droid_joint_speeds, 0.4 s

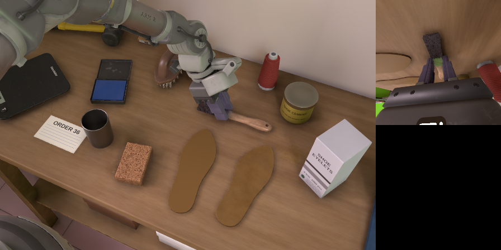R joints -30 85 -38 67 23 35 80, 632 8 752, 12 -41 -91, 96 28 0, 24. Torso joints 188. Camera 148 -292 1500, 43 37 -82, 63 -77 -2

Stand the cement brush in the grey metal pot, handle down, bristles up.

[0.02, -0.16, 0.05, 0.13, 0.00, -0.02, -0.12, 1.00, 0.000]
